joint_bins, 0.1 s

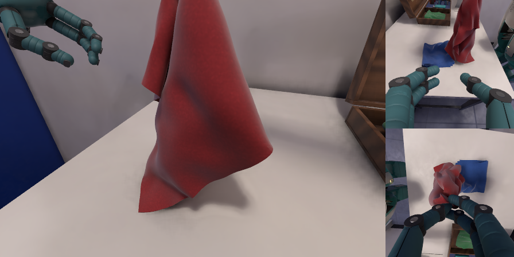R joints 144 26 -109 89 140 -67 63, 371 85 236, 1 0 -100, 99 15 1, 0, tips 0 -5 145, 12 6 148, -12 -5 142. L joints 57 91 -59 93 153 -70 -2, 417 299 148, -2 -82 -58, -100 2 1, 34, tips 0 26 146, 12 -25 146, -12 -25 147. Torso joints 481. Base. Head 20 31. Camera 192 31 199, 80 29 -52, 34 -94 0

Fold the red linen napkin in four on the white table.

130 127 126 128 130 129 143 0 128 128 128 128 128 128 128 128 128 128 128 128 128 128 128 128 70 128 128 128 128 128 128 128 128 128 128 128 128 128 128 128
